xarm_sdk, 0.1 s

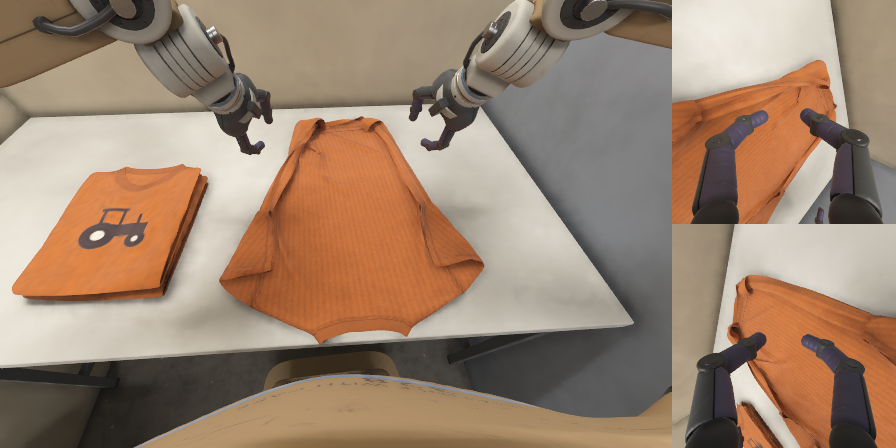R 539 -226 977, 57 9 -82, -75 -36 -56, 40, tips 0 -28 146, 0 28 147. L 560 92 979, 57 -14 -81, 72 -39 58, 36, tips 0 27 146, 0 -26 147. Base. Head -6 54. Camera 102 -8 1287, 57 -6 -82, -10 -99 0
right.set_servo_cartesian([539.5, -226.3, 977.4, -145.8, -7.9, -69.6])
right.set_gripper_position(268)
right.move_thumb(0.0, -28.4, 146.1)
right.move_index(0.0, 28.0, 146.9)
left.set_servo_cartesian([560.2, 92.0, 978.8, 144.6, -7.0, 66.7])
left.set_gripper_position(244)
left.move_thumb(0.0, 26.8, 146.2)
left.move_index(0.0, -25.9, 146.8)
base.move(0.0, 0.0, 0.0)
head.move(-5.8, 54.5)

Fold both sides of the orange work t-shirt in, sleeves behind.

right.set_servo_cartesian([512.4, -231.5, 967.9, -149.9, -5.2, -72.6])
right.set_gripper_position(265)
right.move_thumb(0.0, -28.5, 146.1)
right.move_index(0.0, 27.8, 146.1)
left.set_servo_cartesian([532.4, 99.2, 970.3, 148.6, -3.4, 71.1])
left.set_gripper_position(268)
left.move_thumb(0.0, 28.8, 146.2)
left.move_index(0.0, -27.9, 146.8)
base.move(-0.2, 0.0, 0.0)
head.move(-5.8, 54.3)
